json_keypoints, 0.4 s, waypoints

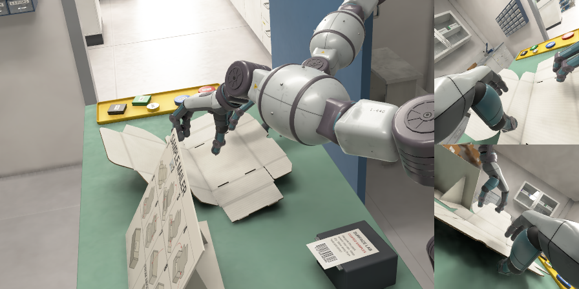R 585 -317 912, 62 6 -78, 78 7 63, 68, tips 21 14 154, 30 102 155, 6 103 155. L 731 -188 979, 20 -13 -97, -67 71 -23, 74, tips 21 -11 153, 30 -105 155, 6 -105 154. Base. Camera 901 1039 1675, -15 -85 -50, -97 22 -9
{"right": {"points": [510.4, -323.5, 1005.6, 551.0, -319.6, 884.5, 619.3, -313.8, 939.4], "thumb": [21.2, 14.0, 153.5], "index": [29.7, 101.9, 154.9], "middle": [5.5, 102.6, 154.6]}, "left": {"points": [707.5, -172.3, 1095.9, 700.1, -154.1, 968.5, 762.8, -221.0, 990.1], "thumb": [21.2, -10.8, 153.4], "index": [29.8, -105.2, 154.7], "middle": [6.0, -105.4, 154.3]}, "base": [0.0, 0.0, 0.000]}

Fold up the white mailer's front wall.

{"right": {"points": [510.7, -323.4, 1005.6, 551.1, -319.5, 884.5, 619.6, -313.7, 939.4], "thumb": [21.3, 13.9, 153.5], "index": [29.7, 102.0, 154.9], "middle": [5.6, 102.7, 154.6]}, "left": {"points": [696.4, -178.5, 1093.5, 688.1, -142.5, 969.9, 717.9, -231.7, 978.0], "thumb": [21.3, -10.5, 153.4], "index": [29.8, -105.4, 154.7], "middle": [6.0, -105.5, 154.4]}, "base": [0.0, 0.2, 0.000]}
